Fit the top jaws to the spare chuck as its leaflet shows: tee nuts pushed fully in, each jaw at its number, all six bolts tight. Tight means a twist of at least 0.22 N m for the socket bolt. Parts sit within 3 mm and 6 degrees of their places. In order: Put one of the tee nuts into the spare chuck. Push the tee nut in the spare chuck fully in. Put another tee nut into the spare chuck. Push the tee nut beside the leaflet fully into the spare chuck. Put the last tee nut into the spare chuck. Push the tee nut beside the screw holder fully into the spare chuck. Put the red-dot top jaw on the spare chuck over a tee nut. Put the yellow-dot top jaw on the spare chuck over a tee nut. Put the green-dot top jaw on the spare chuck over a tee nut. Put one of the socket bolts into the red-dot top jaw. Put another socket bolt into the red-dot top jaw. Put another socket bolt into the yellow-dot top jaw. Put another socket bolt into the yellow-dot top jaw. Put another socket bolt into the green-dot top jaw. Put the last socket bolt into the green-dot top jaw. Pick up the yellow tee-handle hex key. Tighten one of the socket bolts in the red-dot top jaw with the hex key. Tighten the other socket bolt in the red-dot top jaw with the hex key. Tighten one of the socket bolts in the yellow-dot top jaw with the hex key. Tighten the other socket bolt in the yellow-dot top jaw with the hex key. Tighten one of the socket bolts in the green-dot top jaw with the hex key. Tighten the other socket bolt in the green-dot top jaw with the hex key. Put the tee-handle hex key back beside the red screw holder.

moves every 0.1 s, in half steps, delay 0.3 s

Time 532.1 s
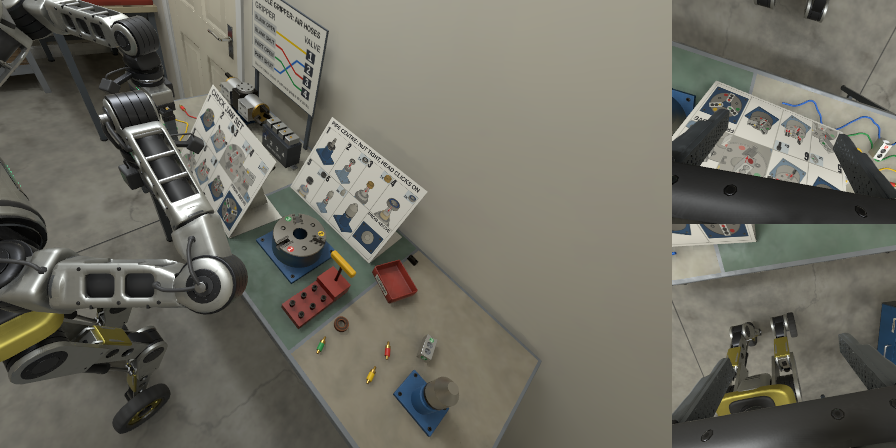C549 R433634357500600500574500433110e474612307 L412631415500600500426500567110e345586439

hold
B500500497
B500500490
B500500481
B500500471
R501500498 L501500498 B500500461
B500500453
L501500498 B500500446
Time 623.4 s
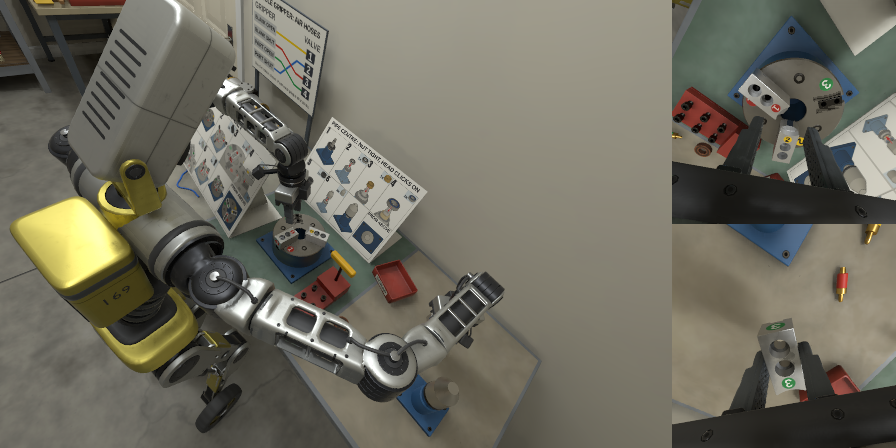C549 R601675327500600500400500492031e544621283 L497660390513599496530500596043e432602436

R432472556501438501500 L404464536501500507500e419484533
R424480559500440503500 L406472546500500506500e410492533
R422484560499440501500 L408478554500500506500e403500532
R421484562500440500500 L411486560500502506500
R421484562501440501500 L412494564500502506500
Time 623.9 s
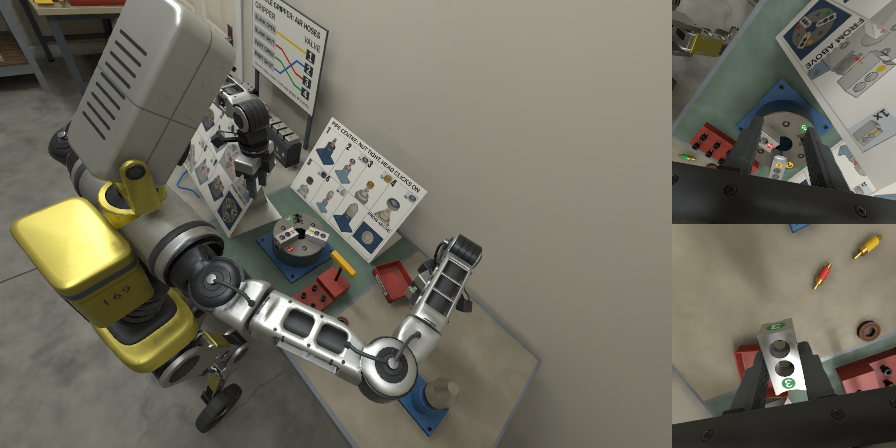C549 R581665343500600500426500433031e543620282 L468648400508600498530500596043e410596445

R422484560501440501500e509486530 L415500567501500504500
R421484562500438500500e509478536 L416506569501500504500
R421484562500438500500 L416512569501500504500
R422484560499440501500 L415516567501500504500
R422484560499440501500 L416520566503500506500e400534482
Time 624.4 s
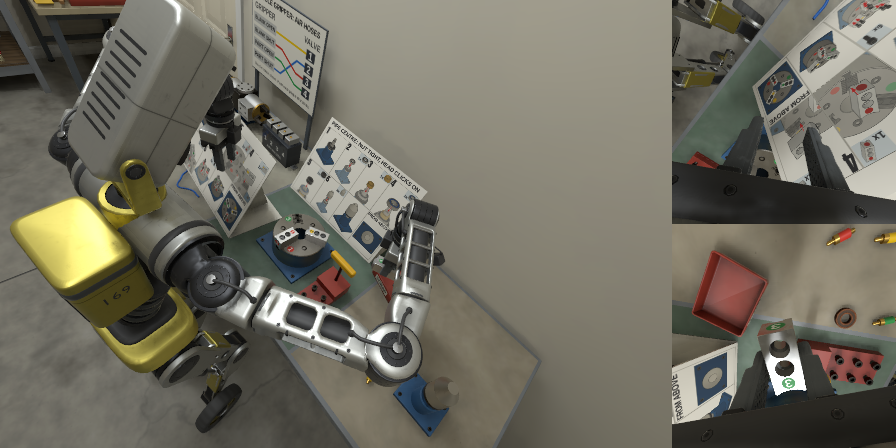C549 R559661361501600500476500403031e546616289 L445647418505600499530500595043e381602451

R422484560501440501500 L419526563
R422484560501438501500 L425528558501500504500
R421484562500438500500 L441524545
R421484562500440500500 L460516533501500504500
R422484560500440500500e491478578 L480508516
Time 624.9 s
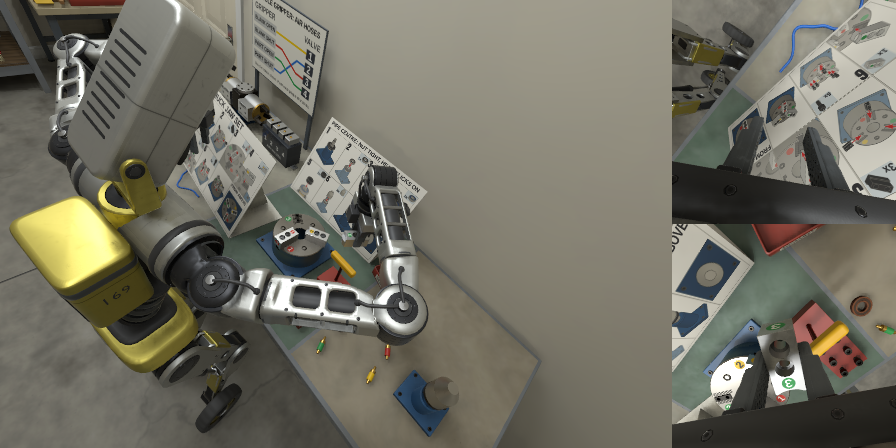C549 R538657378500600500535500406031e548611305 L423654435501600500530500595043e354613446

R424486559501440501500e485478577 L494502506
R425488558501440501500e483484577
R429494556500438500500e480492577
R442512547500438500500e481502565
R455532537500440500500e486512549
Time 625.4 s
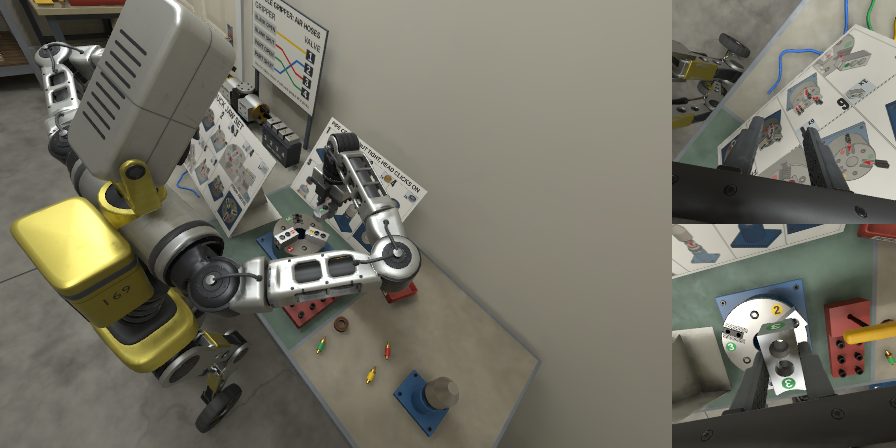C549 R516653395500600500581500442031e545606327 L419655439500600500530500595043e349616443

R471552528501440501500
R481566521501440501500
R488576517500440500500
R491576514500446500500
R494564508500462500500
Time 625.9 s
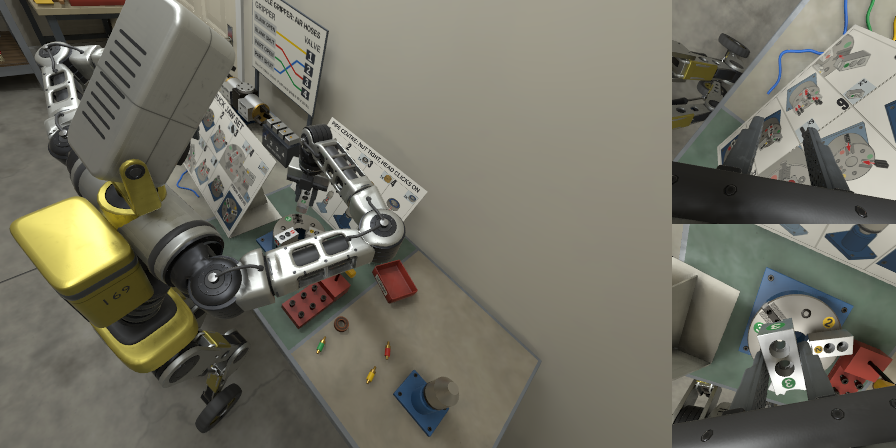C549 R507666403500600500600500497031e542611340 L419655439500600500530500595043e349616443

R497548503500480500500
R500526500
R500508500
R500500500500500500500
hold
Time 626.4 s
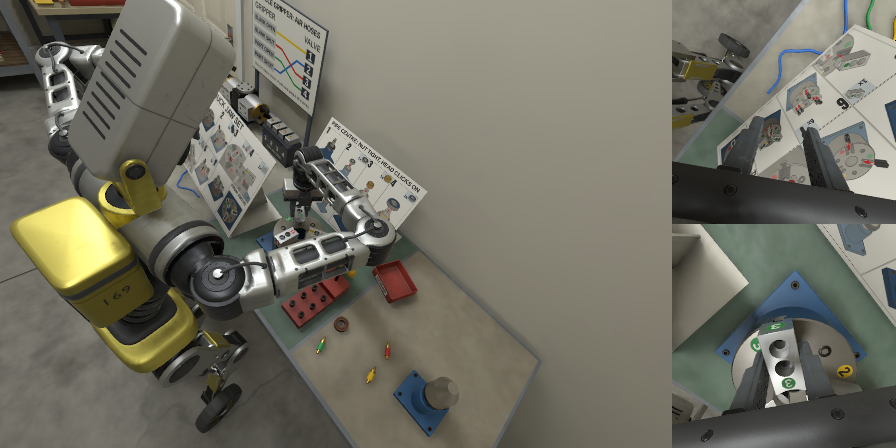C549 R506680405500600499598500522031e542619343 L419655439500600500530500595043e349616443

hold
R500500500503498500500
R501504499
R501506499
R500508500
R499506501
R500506500
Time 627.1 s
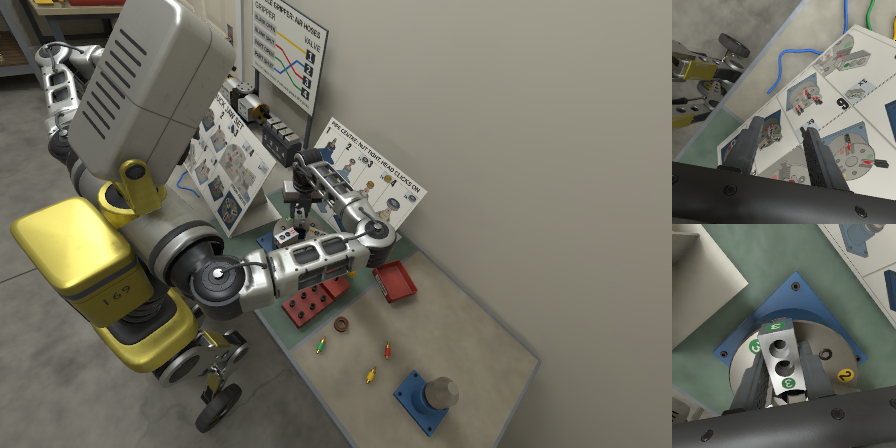C549 R506681405500600501597500523031e543620343 L419655439500600500530500595043e349616443

R500504500
R500504500
hold
hold
R500502500501498501512
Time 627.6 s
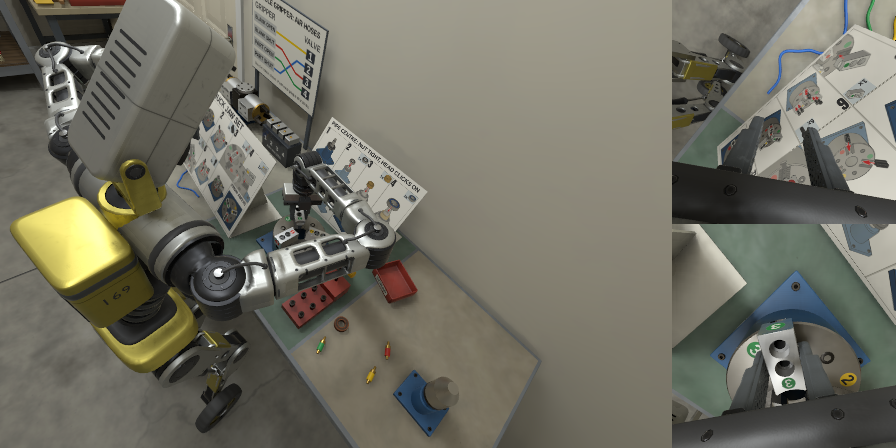C549 R506682405500600501597500523031e542621343 L419655439500600500530500595043e349616443

hold
hold
hold
hold
hold
R499472499500502500500
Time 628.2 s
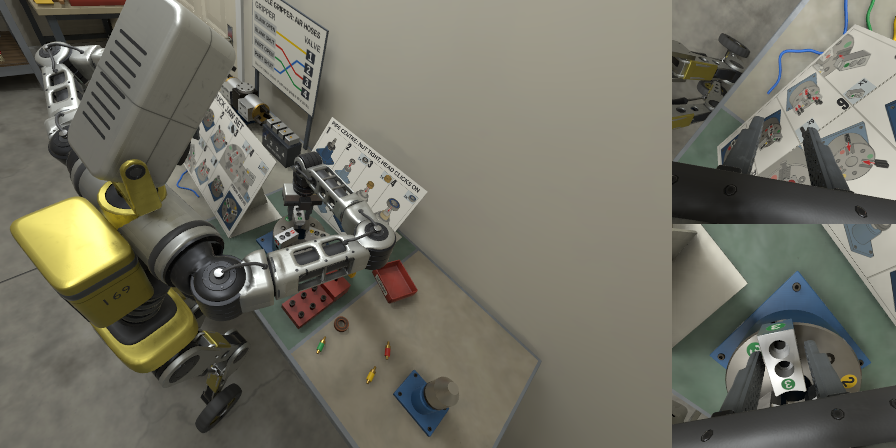C549 R506683405500600501597500523043e543621343 L419655439500600500530500595043e349616443

R500440497500506500500
R502422493500524500500e499452490
R503420489500542500500e497452489
R505436487500554500500
R506460489499560501500
R507476490499562501500
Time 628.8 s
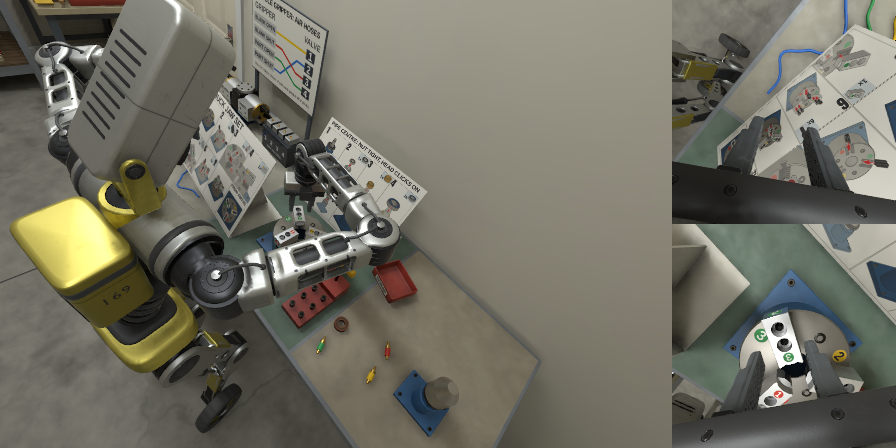C549 R506665403500600502600500500043e542612340 L419655439500600500530500595043e349616443

R510484490500564500500
R510488490500564500500
R510494490499562501500
R510498490499562501500e502488487
R510500490500562500500e500486489
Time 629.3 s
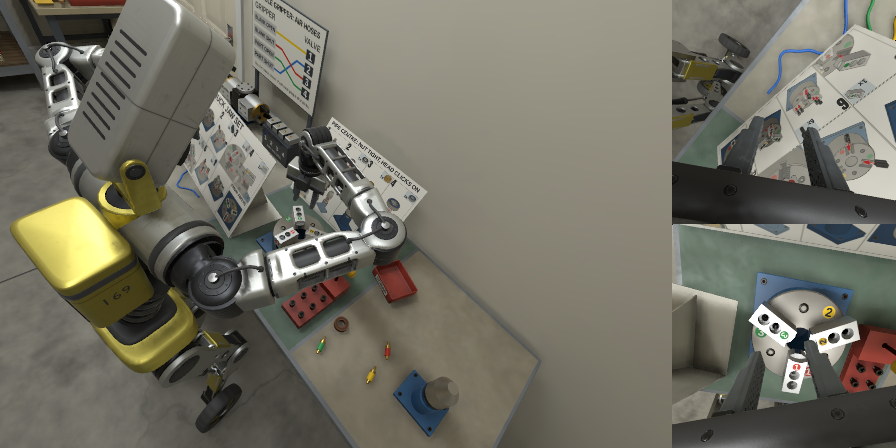C549 R508660401500600501586501448043e543609337 L419655439500600500530500595043e349616443

R510500490500562500500
R510502490500562500500
R510506490500562500500
R509506492500564500500
R510508493501564501500
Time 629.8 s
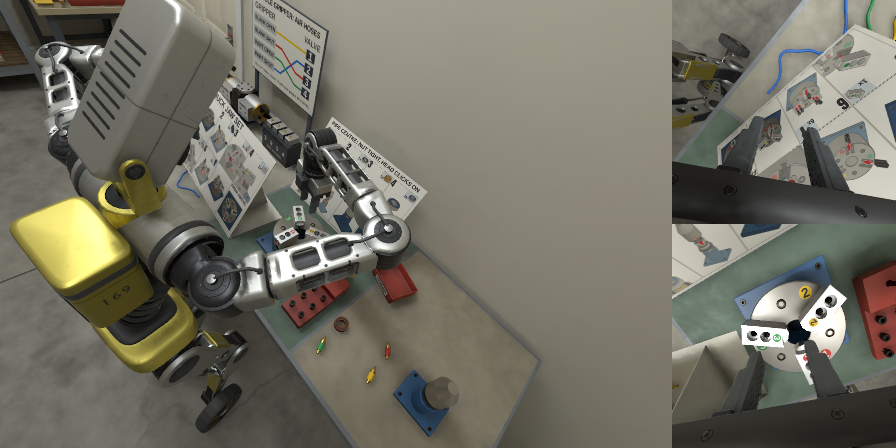C549 R511660398500600501536501407043e544606333 L419655439500600500530500595043e349616443

R512508492500562503500e502494487
R510510490499562501500
R512510492500562500500
R512512492500562500500
R512512492500562500500
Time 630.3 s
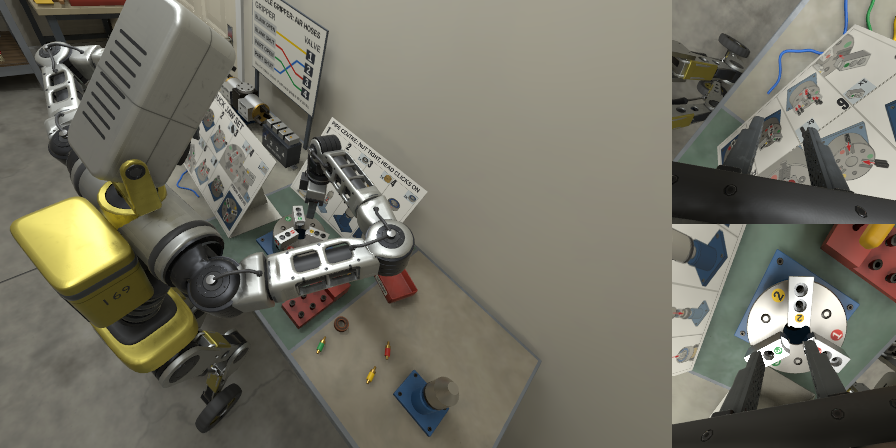C549 R514662395499600501482500402043e545606330 L419655439500600500530500595043e349616443

R510512490500562500500
R510512490500564500500
R510512493500562500500e502496490
R510514493500556500500e500494492
R509510495500546500500
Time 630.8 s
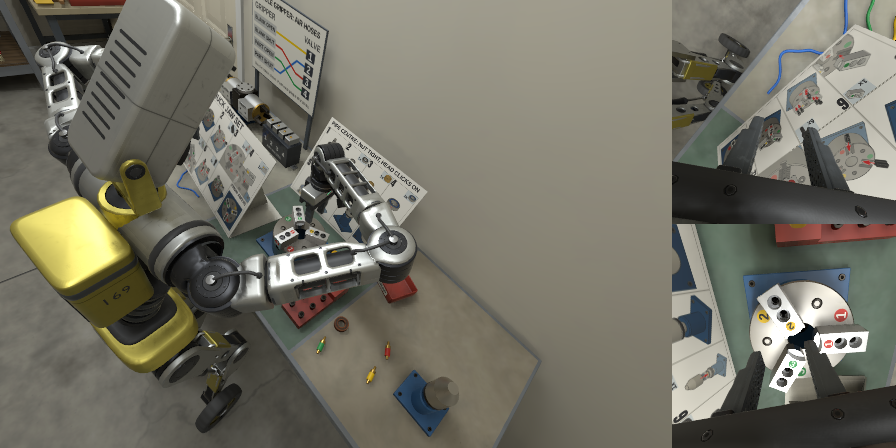C549 R517666393500600501425500434043e546606326 L419655439500600500530500595043e349616443

R506506494500532500500
R501504499500516500500
R500502500
hold
hold
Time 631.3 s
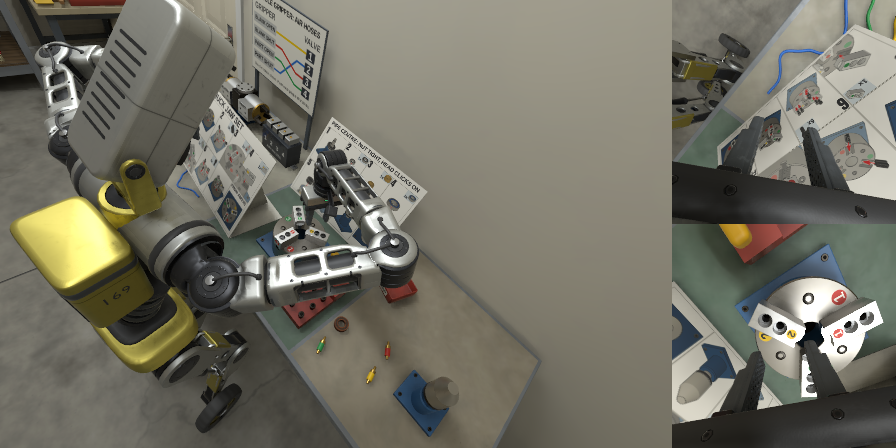C549 R519668392500600501408500461043e546606325 L419655439500600500530500595043e349616443

B496500497
B483500489
B468501478
R497496494 B457501471
L499498496 B456501471
B464501477
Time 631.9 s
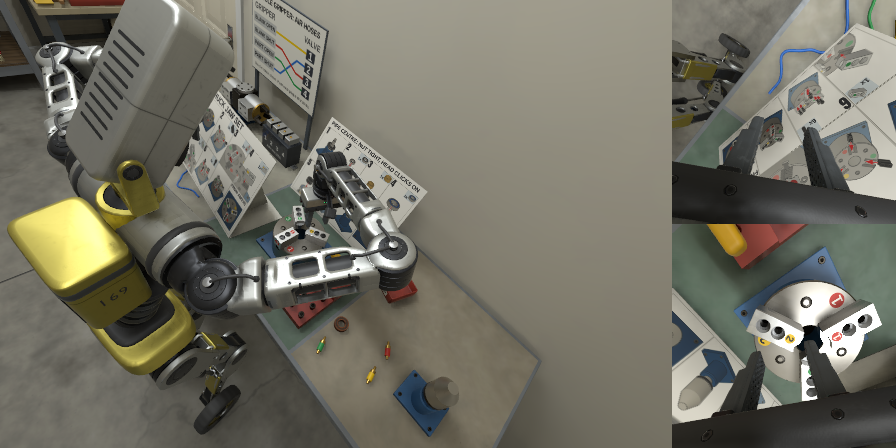C549 R516668383500600500407500464043e541606315 L418655434500600500533500594043e348616440

B479500486
hold
L502502504
hold
hold
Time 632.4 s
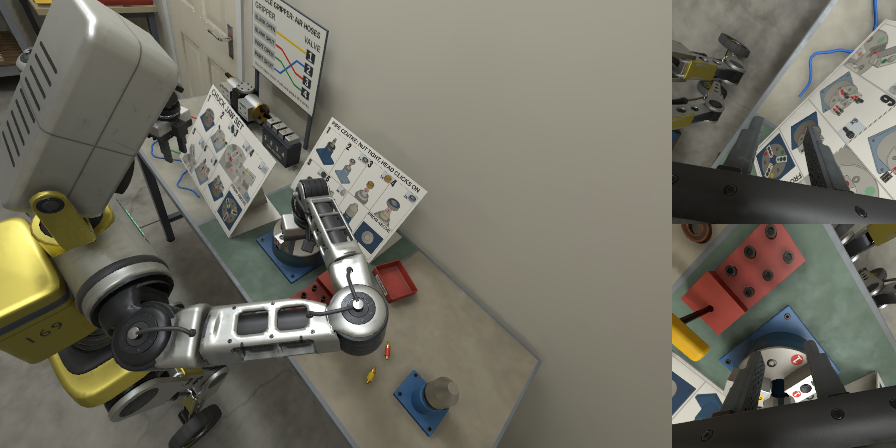C549 R509667363500600501404501470043e529606294 L415655421500600501540499592043e346616433

hold
hold
hold
R506520484500498500484
R513540469
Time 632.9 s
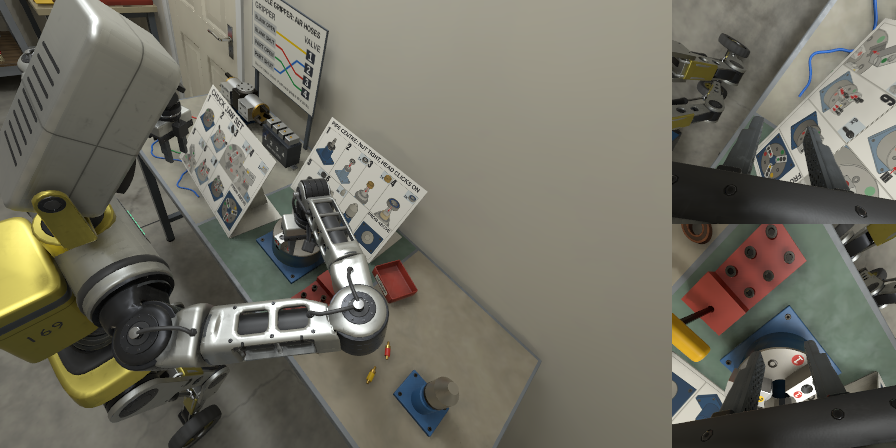C549 R509668364500600501405500470043e529606295 L415655422500600500540500592043e346616434

R518554457500498500500
R520560452500496500500
R519560450499496502500
R519558453499496502500
R517550462
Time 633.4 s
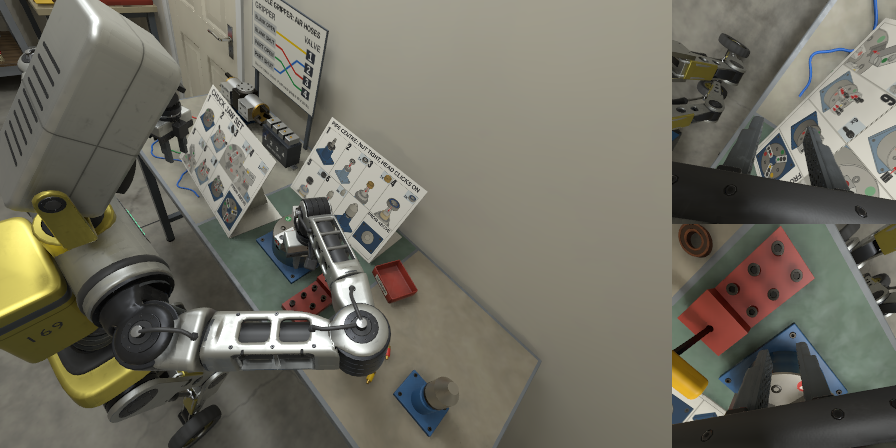C549 R513680354500600500405500468027e531612286 L415655422500600500540500592043e346616434

R511536472500498500500
R506518484
hold
hold
hold
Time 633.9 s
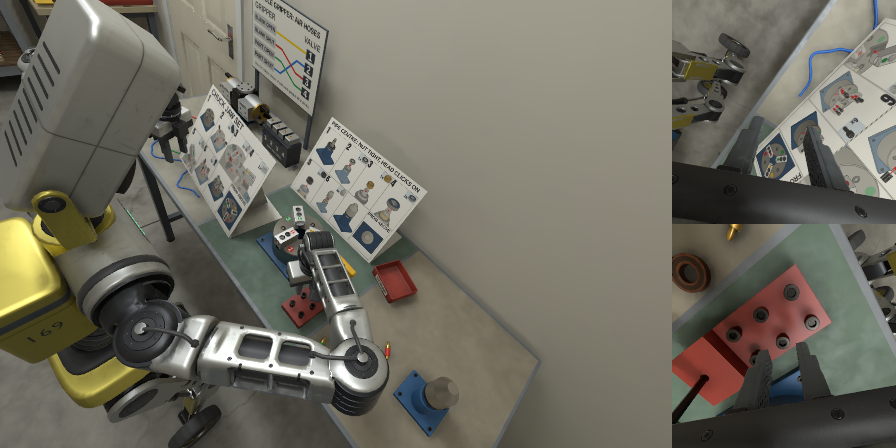C549 R516690346500600500406500466027e531618278 L415655422500600500540500592043e346616434

hold
hold
R500500503
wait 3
R501512498
R501526498
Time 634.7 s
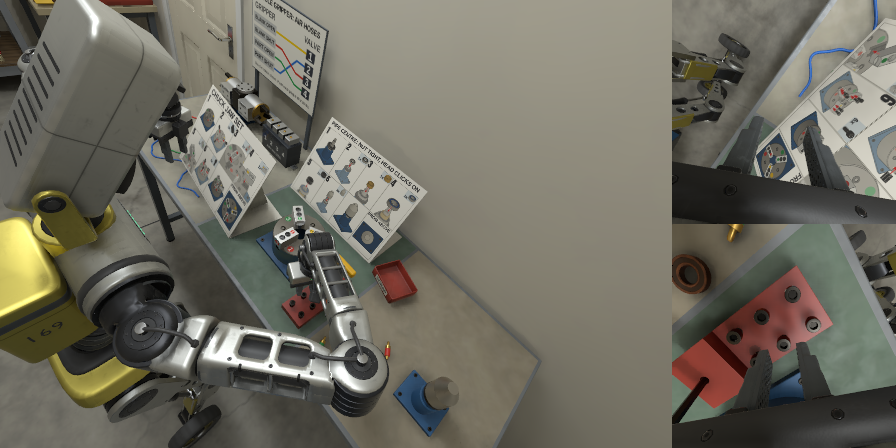C549 R516690347500600500406500466027e531618278 L415655422500600500540500592043e346616434

R500528500e501504511
R500522500
R500512500
hold
hold
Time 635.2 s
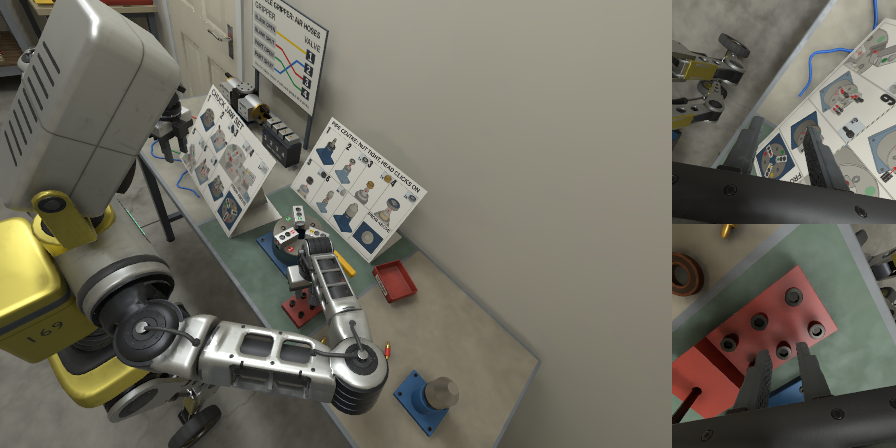C549 R517695347500600500406500466027e531619279 L415655422500600500540500592043e346616434

hold
R500500500500500500473
hold
hold
hold
hold
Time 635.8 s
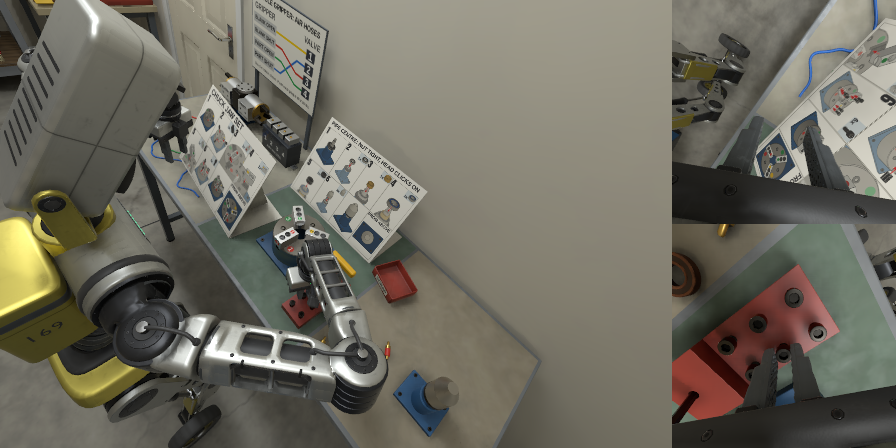C549 R516696347500600500406500466013e531619279 L415655422500600500540500592043e346616434

hold
R500476500
R498448506
R484432525500498500500
R468428547498496499500
R461424559498494499500
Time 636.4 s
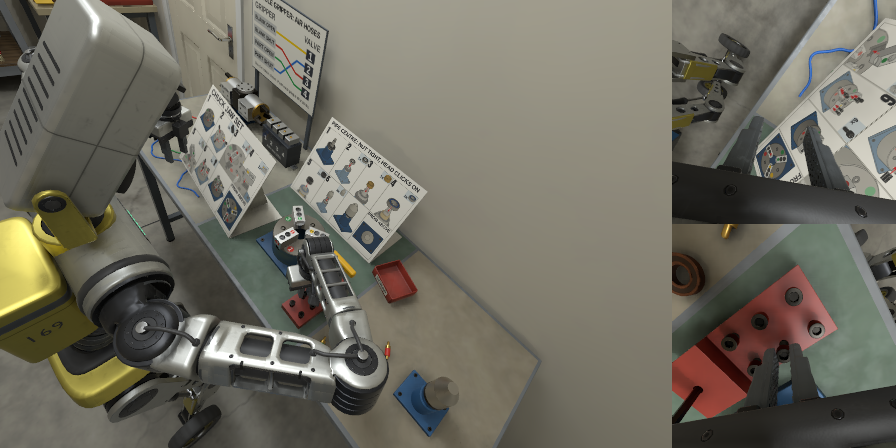C549 R516689348500600500406500466013e531617279 L415655422500600500540500592043e346616434

R457424563500494500500e493458567
R456428567500494500500e487454571
R455434572500494500500e481460578
R452452578500494500500e478472581
R454474579e474484586
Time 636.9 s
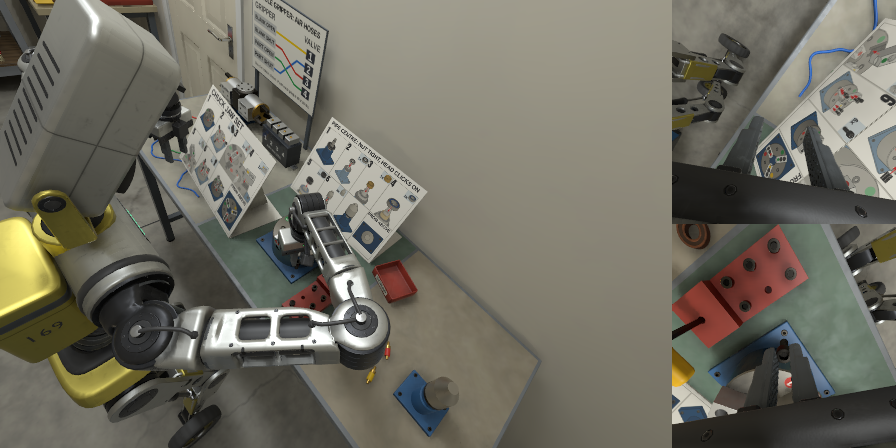C549 R506670363500600500408500461013e529607296 L415655422500600500540500592043e346616434

R466502558e481496563
R483520533
R494516513
hold
hold
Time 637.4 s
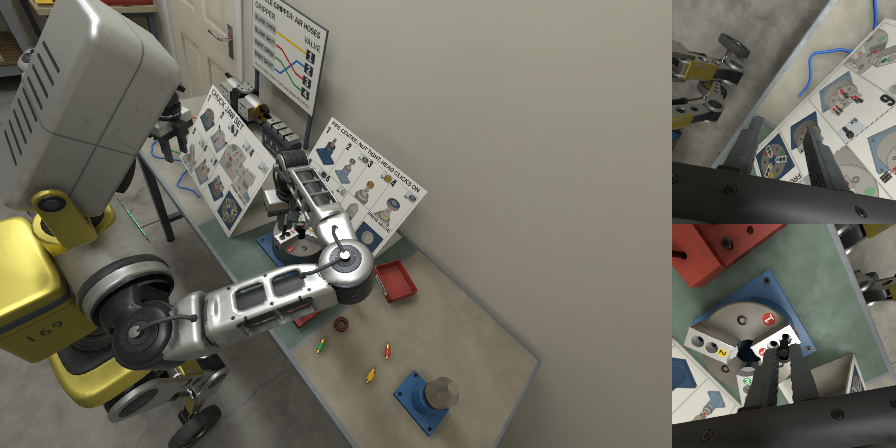C549 R496665380500600499409500459013e524603314 L415655422500600500540500592043e346616434

hold
hold
hold
R501502498
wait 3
R500514500502498501500
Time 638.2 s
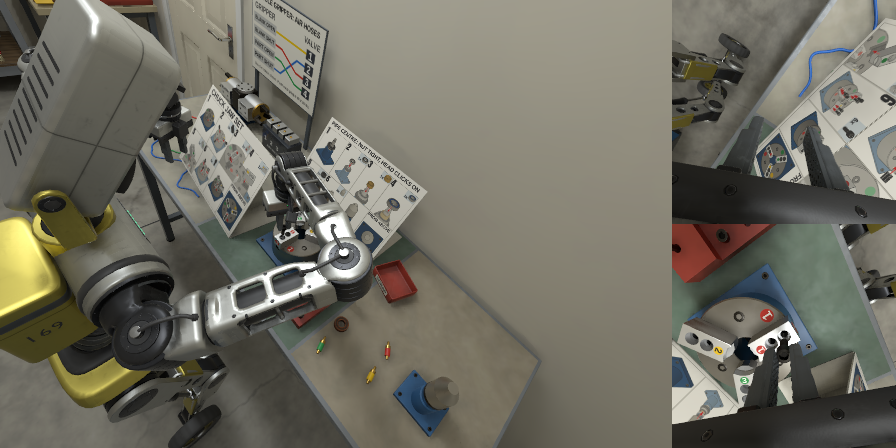C549 R496666380500600500409500459013e524604314 L415655422500600500540500592043e346616434

R499528502
R500532500
R498532499
R498530499
R500526500
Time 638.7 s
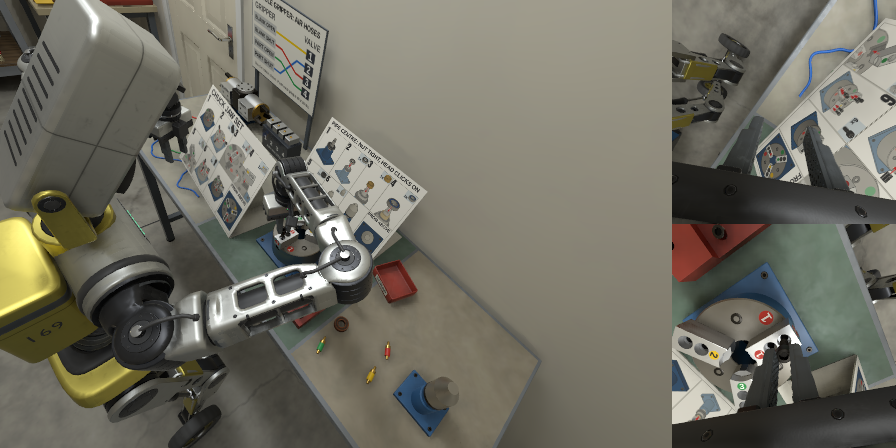C549 R496672380500600500409500458013e525606315 L415655422500600500540500592043e346616434

R500518500
R500510500
hold
hold
hold
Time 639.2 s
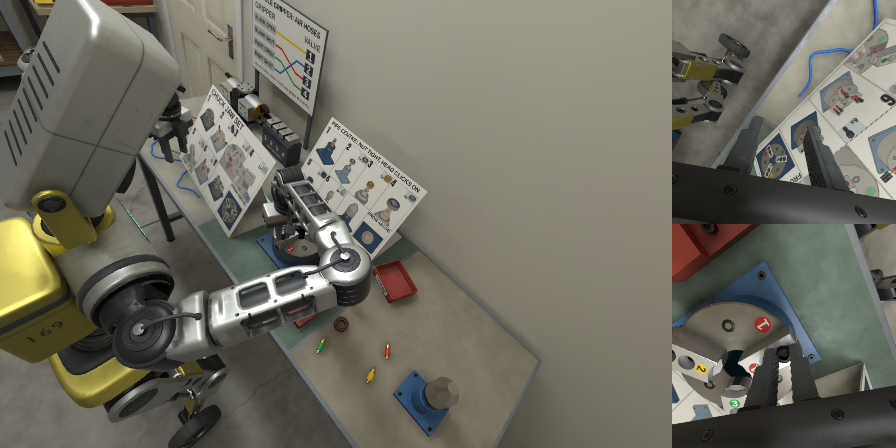C549 R496677380500600500409500458013e525609315 L415655422500600500540500592043e346616434

hold
hold
R499500502
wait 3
R500500500500500500513
hold
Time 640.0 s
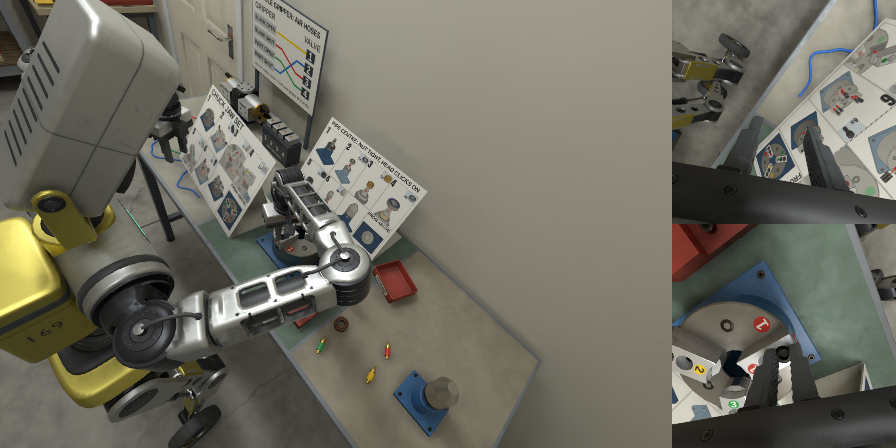C549 R496677380500600500409500458013e525609316 L415655422500600500540500592043e346616434

hold
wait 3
R503478487500502500500
R510460469500504500500
R519462440500510500500
R527478416500516500500
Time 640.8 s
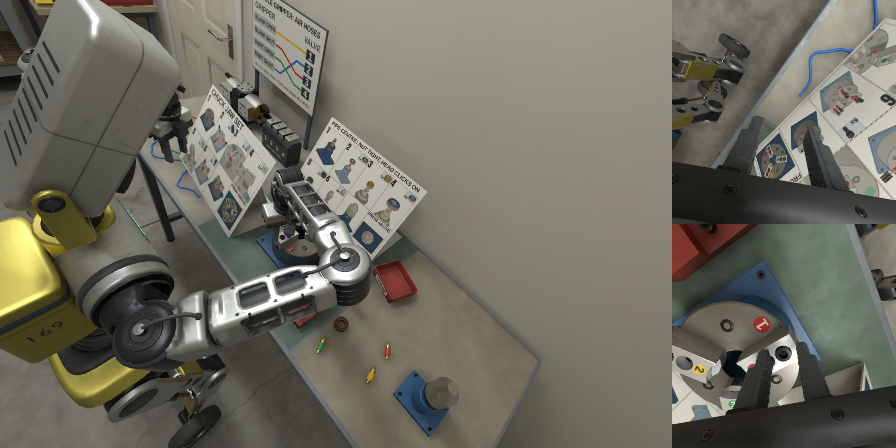C549 R496677380500600500409500458026e525608314 L415655422500600500540500592043e346616434

R532498407500516500500e516498404
R531518408497514500500
R527536418497512500500
R526550430500510500500
R523562439500508500500
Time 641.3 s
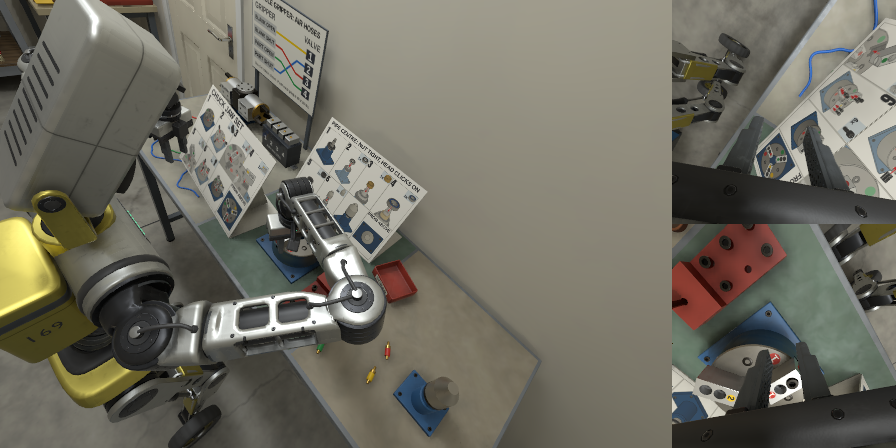C549 R502671360500600501405500469026e530607291 L415655422500600500540500592043e346616434

R518566447498506499500
R514556459
R511540472500502500500
R506522484
hold
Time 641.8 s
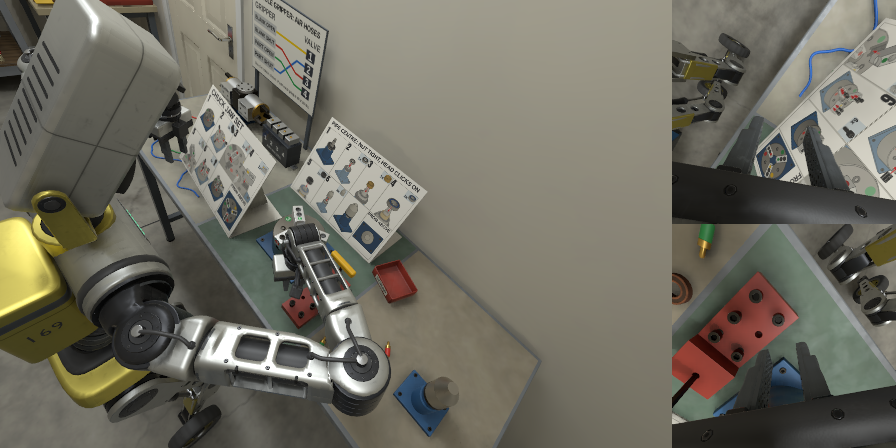C549 R508686343500600500403500477026e530616275 L415655422500600500540500592043e346616434

hold
hold
hold
hold
R502500501
hold
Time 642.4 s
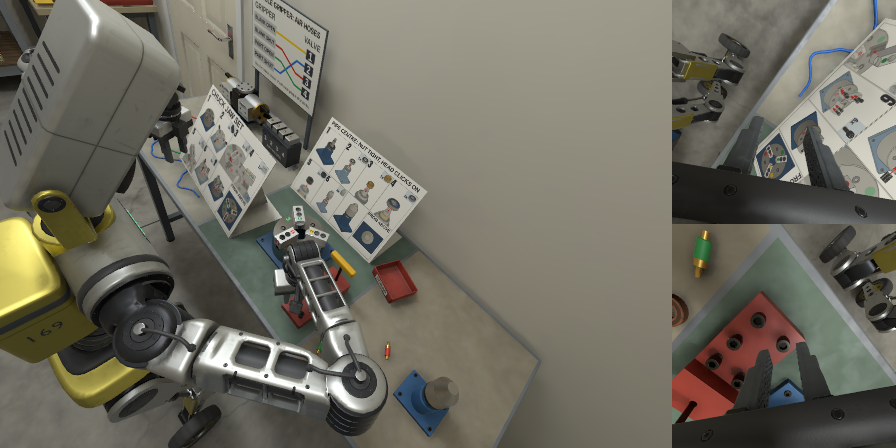C549 R509690340500600500403500477026e530618273 L415655422500600500540500592043e346616434

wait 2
R500514500
R500526500
R500528500e502502507
R500524500
R500512500
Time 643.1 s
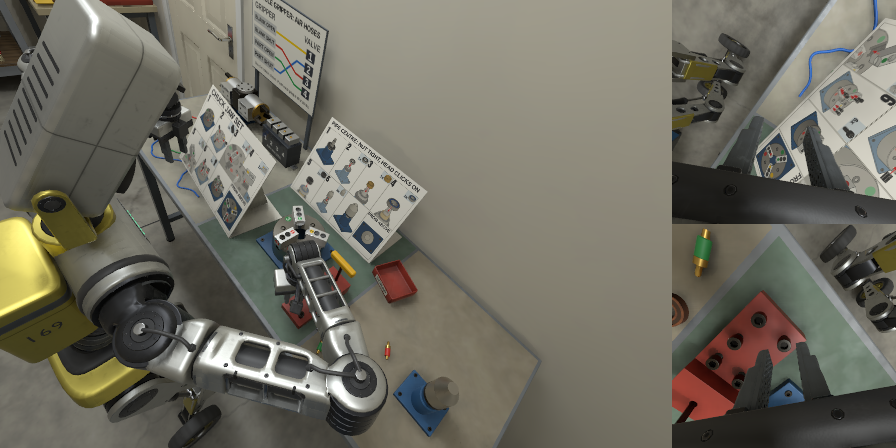C549 R509692340500600500403500477026e530619273 L415655422500600500540500592043e346616434

hold
hold
R500500500499502502474
hold
R500500500500500500500
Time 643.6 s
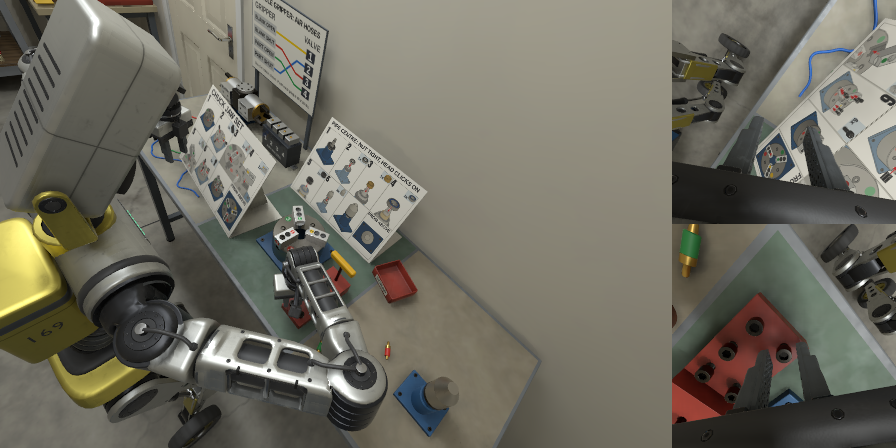C549 R509696340500600500403500477026e530619274 L415655422500600500540500592043e346616434

hold
hold
hold
R500476500
R500452506500502500500
R498434524500510500500
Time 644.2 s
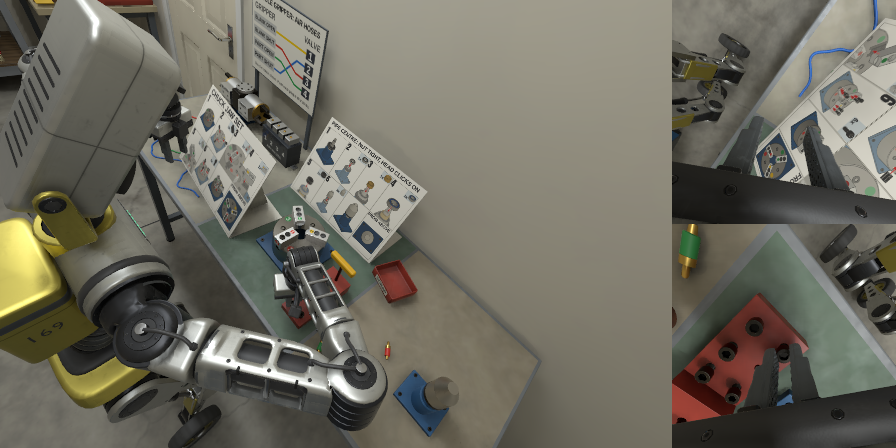C549 R509696340500600500403500478013e530619274 L415655422500600500540500592043e346616434

R494426544500520500500
R492422559500526500500
R491422566500530500500e497454566
R489430575500538500500e493452573
R485438582500546500500
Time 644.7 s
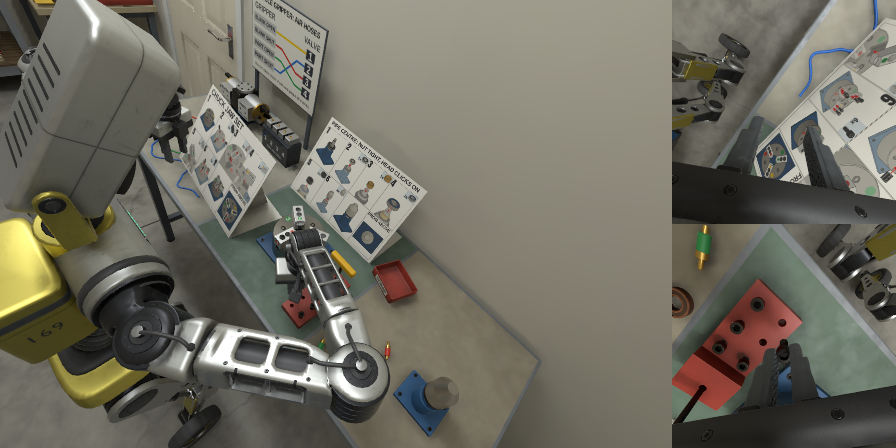C549 R508680347500600500401500488013e530612280 L415655422500600500540500592043e346616434

R483452588500554500500
R480464591500556500500
R477480588500550500500
R474494580501540498500
R479516553503524500500
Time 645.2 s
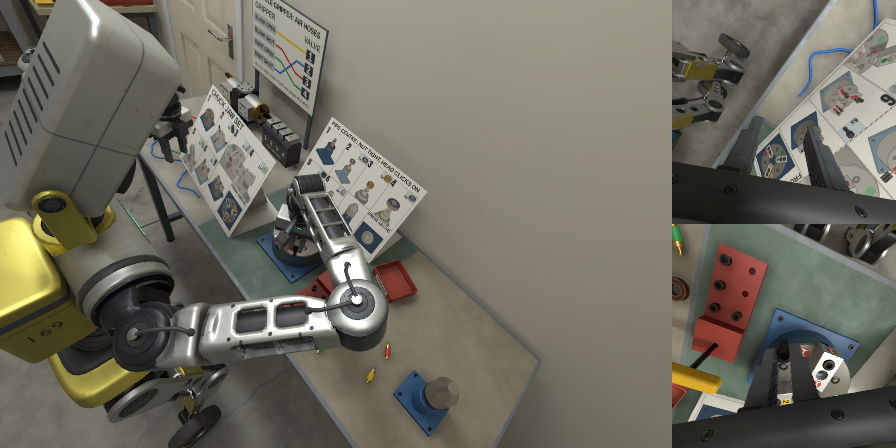C549 R504663372500600499407500536013e526601303 L415655422500600500540500592043e346616434

R488530524
R496522505
R500508500
hold
hold
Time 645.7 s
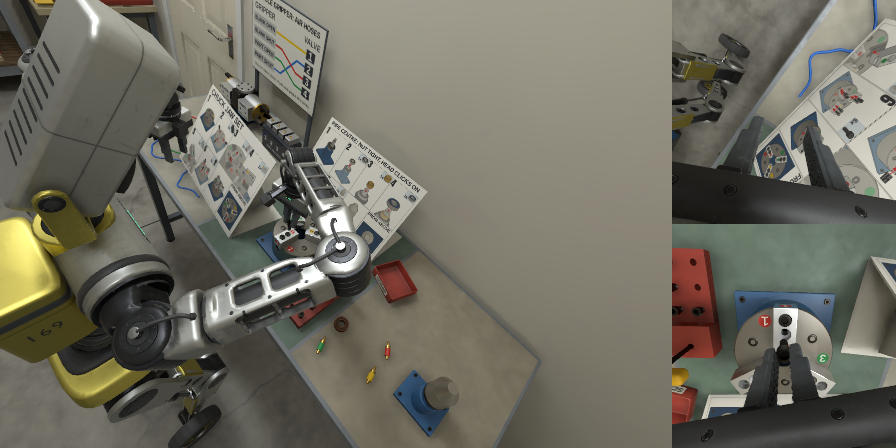C549 R500666384500600500416500554013e523602316 L415655422500600500540500592043e346616434

R498514499498500499500
R498528499
R498534499
R500532497e502510504
R500528500e500504503
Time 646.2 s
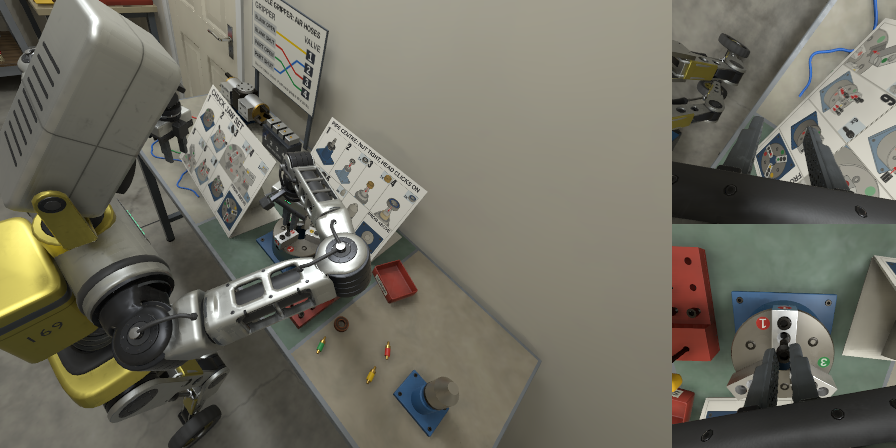C549 R499669384500600500416500554013e523603317 L415655422500600500540500592043e346616434

R500526500
R500520500
R500512500
hold
hold
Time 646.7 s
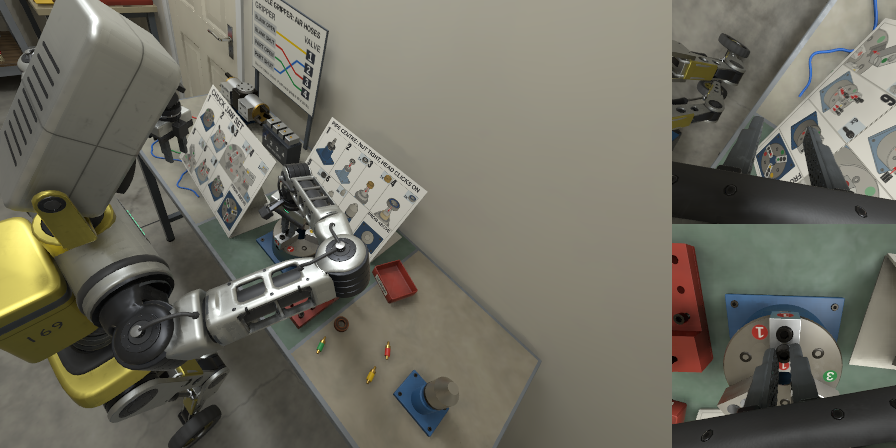C549 R500677383500600500416500554013e523606318 L415655422500600500540500592043e346616434

R500500500500500500514
hold
hold
hold
hold
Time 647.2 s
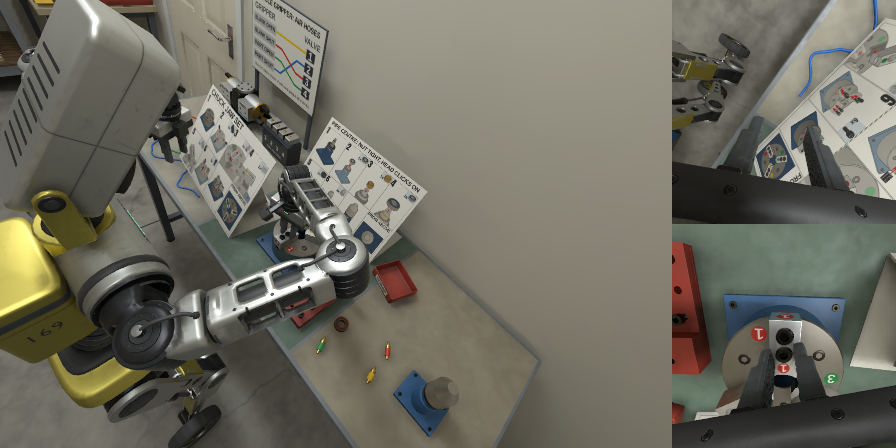C549 R499677383500600500416500554027e524606317 L415655422500600500540500592043e346616434

hold
R504480493
R508458481500502500500
R516454456500504500500
R524462431500506500500
R527476418500508500500
R529490417500510500500
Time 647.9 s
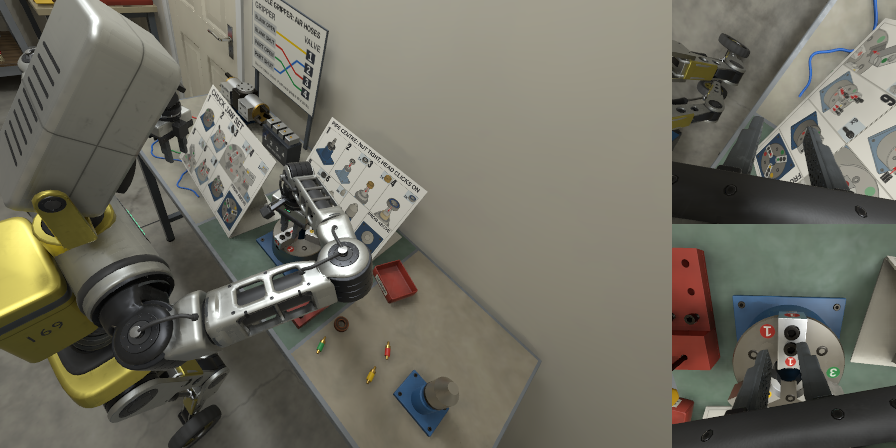C549 R501670379500600500416500555027e525603311 L415655422500600500540500592043e346616434

R529508420497510500500
R526522423497510500500
R523536430500512500500
R520546436500512500500e502526436
R518550442500510500500e498524443
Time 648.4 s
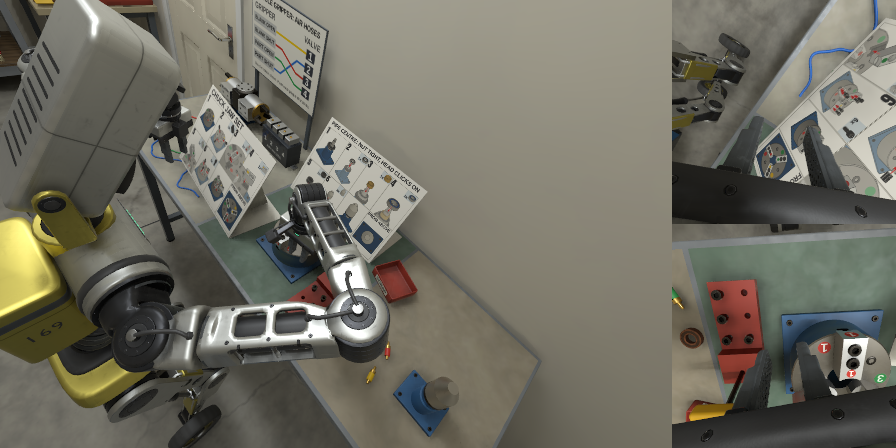C549 R509669356500600500422500562027e529605288 L415655422500600500540500592043e346616434

R518552445500510500500
R517554443500510500500
R516552448500510500500
R512542458498508499500
R509530471497506500500
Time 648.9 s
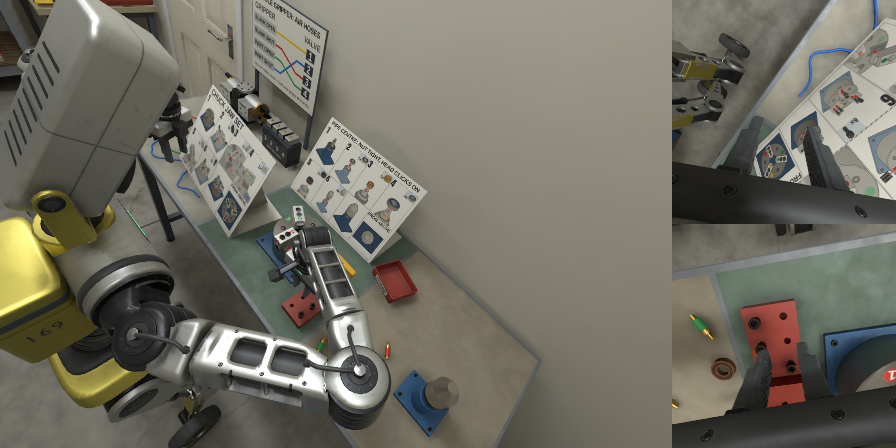C549 R514685338500600501429500571027e528613270 L415655422500600500540500592043e346616434

R506514484
hold
hold
hold
R499514502
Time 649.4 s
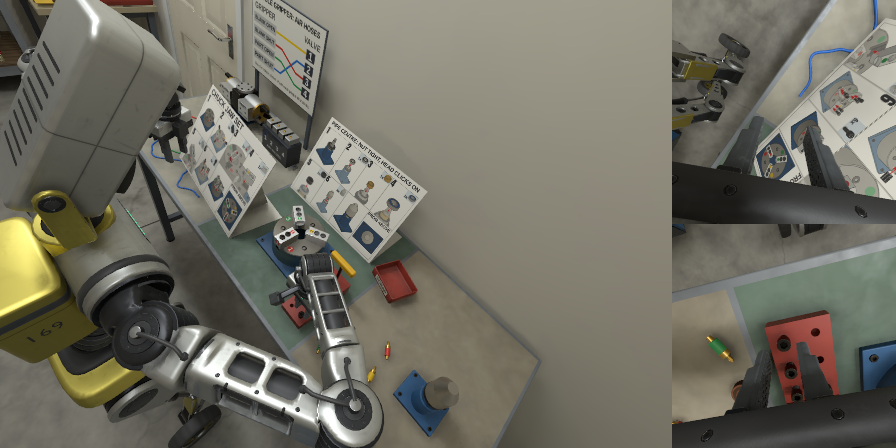C549 R516690332500600500432500573027e527617264 L415655422500600500540500592043e346616434

R500528500
R502528501
R500522500
R500512500
hold
hold
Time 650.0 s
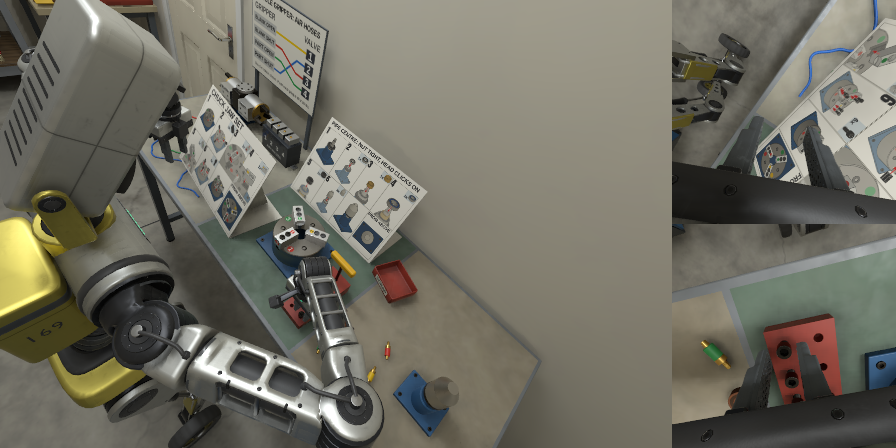C549 R516695333500600499432500573027e528618265 L415655422500600500540500592043e346616434

R500500500503500500473
hold
R498500499500500500500
R500500500
hold
